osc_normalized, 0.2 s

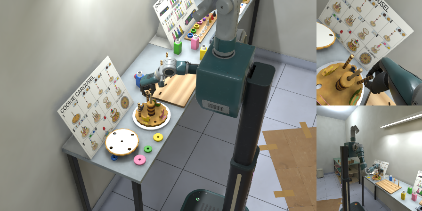R 461 -198 100, 4 1 -100, 98 20 5, 0, tips 16 35 124, 16 56 125, 6 45 63, -10 42 56, -22 42 51. Base. Camera -202 1114 1530, 29 -63 -72, -92 -40 -2

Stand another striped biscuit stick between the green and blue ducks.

[0.002, 0.001, -0.015, 0.000, 0.000, 0.000, 0.99, 0.000, 0.000, 0.000, 0.000, 0.000, 0.000, 0.000, 0.000, 0.000, 0.000, 0.000, 0.000, 0.000, 0.000, 0.000, 0.000, 0.000, 0.000]
